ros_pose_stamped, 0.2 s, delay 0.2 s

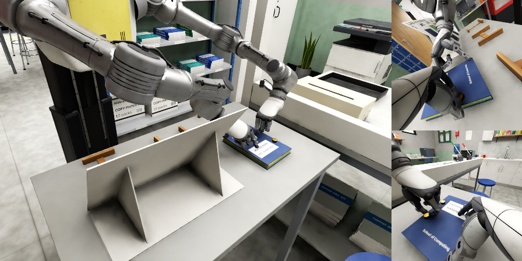R 566 208 38, -1 53 -85, 100 -2 -2, 73, tips 9 -12 132, 17 109 135, 7 47 81, -11 43 72. L 597 309 28, 0 -4 -100, 2 100 -4, 1, tips 18 -38 121, 19 -61 123, 7 -48 68, -11 -47 60. Base. Camera 832 -529 565, -46 70 -55, 82 57 4
right_pose: {position: {x: 0.5662, y: 0.2077, z: 0.0376}, orientation: {x: -0.690, y: -0.669, z: -0.190, w: 0.202}}
right_gripper: {position: 0.0733}
right_thumb: {thumb_x: 0.0086, thumb_y: -0.0116, thumb_z: 0.1320}
right_index: {index_x: 0.0169, index_y: 0.1086, index_z: 0.1352}
right_middle: {middle_x: 0.0065, middle_y: 0.0472, middle_z: 0.0806}
right_ring: {ring_x: -0.0109, ring_y: 0.0434, ring_z: 0.0715}
left_pose: {position: {x: 0.5974, y: 0.3093, z: 0.0279}, orientation: {x: 0.011, y: 1.000, z: -0.018, w: 0.002}}
left_gripper: {position: 0.0009}
left_thumb: {thumb_x: 0.0176, thumb_y: -0.0376, thumb_z: 0.1214}
left_index: {index_x: 0.0190, index_y: -0.0610, index_z: 0.1230}
left_middle: {middle_x: 0.0068, middle_y: -0.0483, middle_z: 0.0677}
left_ring: {ring_x: -0.0106, ring_y: -0.0465, ring_z: 0.0603}
base: {forward: 0.0000, left: 0.0000, turn_left: 0.000}

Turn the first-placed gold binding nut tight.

right_pose: {position: {x: 0.5645, y: 0.2067, z: 0.0254}, orientation: {x: -0.690, y: -0.670, z: -0.185, w: 0.202}}
right_gripper: {position: 0.0584}
right_thumb: {thumb_x: 0.0094, thumb_y: -0.0060, thumb_z: 0.1337}
right_index: {index_x: 0.0130, index_y: 0.0977, index_z: 0.1369}
right_middle: {middle_x: 0.0063, middle_y: 0.0469, middle_z: 0.0811}
right_ring: {ring_x: -0.0103, ring_y: 0.0431, ring_z: 0.0713}
left_pose: {position: {x: 0.5977, y: 0.3100, z: 0.0276}, orientation: {x: 0.012, y: 1.000, z: -0.018, w: 0.000}}
left_gripper: {position: 0.0000}
left_thumb: {thumb_x: 0.0181, thumb_y: -0.0537, thumb_z: 0.1151}
left_index: {index_x: 0.0233, index_y: -0.0406, index_z: 0.1109}
left_middle: {middle_x: 0.0068, middle_y: -0.0484, middle_z: 0.0681}
left_ring: {ring_x: -0.0106, ring_y: -0.0466, ring_z: 0.0604}
